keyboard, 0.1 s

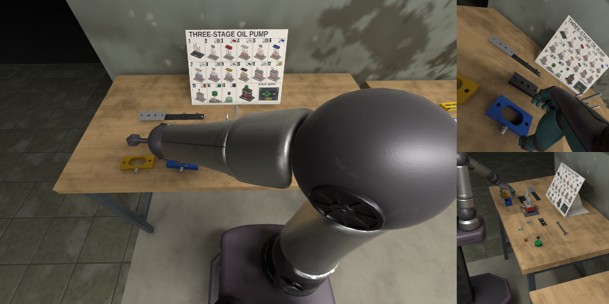R -139 520 362, 0 100 0, 7 0 100, 70, tips 15 4 124, 21 89 126, 4 89 126, -12 90 121, -27 91 109. Camera 594, 0 82 57, 100 0 0

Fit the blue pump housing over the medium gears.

> f1 x1
